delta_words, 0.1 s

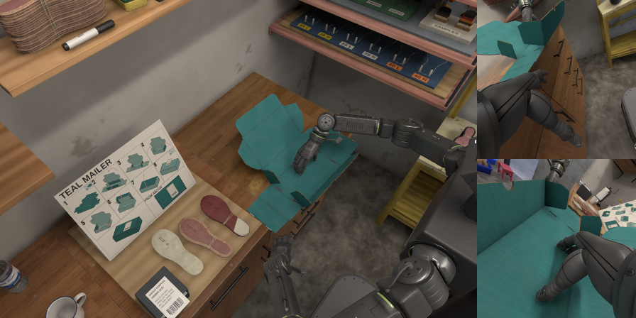R 295 1159 858, 2 100 -8, -70 -4 -71, 81, tips 13 -12 102, 18 89 104, 3 90 105, -11 90 102, -24 88 86. L 187 1217 491, 19 98 5, -14 8 -99, 81, tips 17 18 100, 22 -120 82, 4 -115 94, -14 -107 91, -30 -94 77. Base. Camera 2082, 1 79 61, 100 -1 0

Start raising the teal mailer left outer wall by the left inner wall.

R right 1 down 15 away 1 tipnear 1 tipright 1 close 7t498507501i500500500m497494502r500500500 L left 13 up 24 away 17 tipaway 0 close 1t500499501i500500500m500496498r500496499l499497499 B500500500
